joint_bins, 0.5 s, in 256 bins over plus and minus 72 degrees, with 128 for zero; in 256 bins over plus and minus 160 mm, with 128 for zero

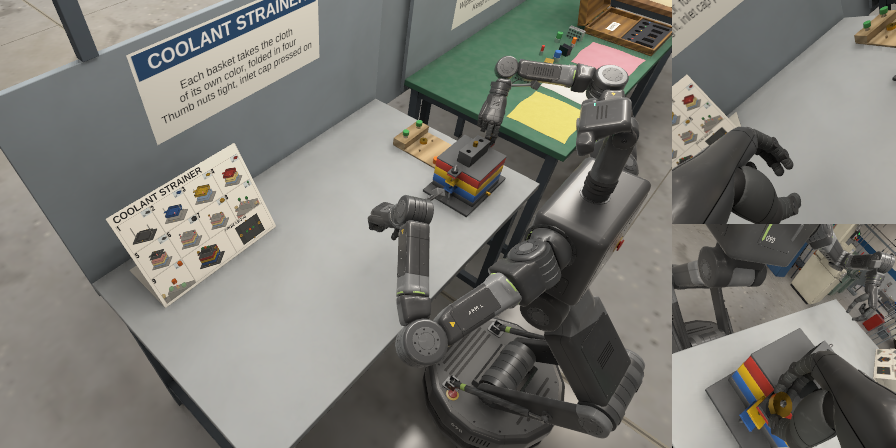R joints 118 61 -113 91 139 -86 -87, 413 -286 159, 0 1 -100, -38 93 1, 20, tips 15 29 124, 24 65 125, 5 64 124, -10 40 58, -21 40 53. L joints 55 76 -32 131 76 -80 42, 397 280 163, -1 -9 -100, -99 17 0, 28, tips 15 -25 124, 24 -68 125, 6 -69 125, -10 -40 66, -22 -39 59. Torso joints 270. Base. Camera -93 1021 1188, 45 -48 -75, -73 -68 0

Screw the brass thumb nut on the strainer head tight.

131 136 128 137 123 142 150 15 128 128 128 128 128 128 128 128 128 128 129 127 128 129 127 128 128 128 128 128 128 128 76 128 128 128 128 128 128 128 128 128 128 128 128 128 128 128 128 128 128 128
